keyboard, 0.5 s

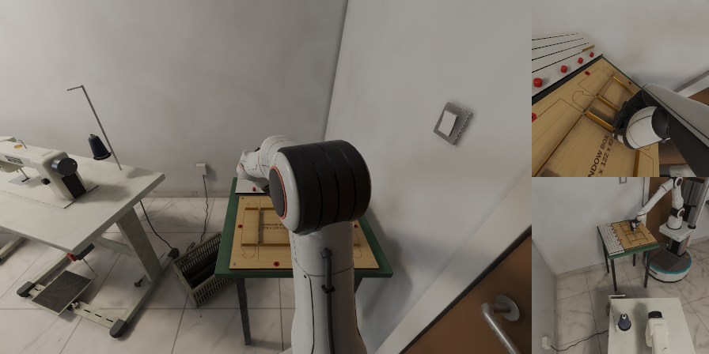R 97 622 577, 0 100 -3, 100 0 0, 0, tips 21 58 177, 33 75 178, 9 76 177, -14 61 79, -31 60 72. Base. Head -23 36. Camera 1473, 0 59 81, 100 0 0

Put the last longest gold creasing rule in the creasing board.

> a2 f3 w1
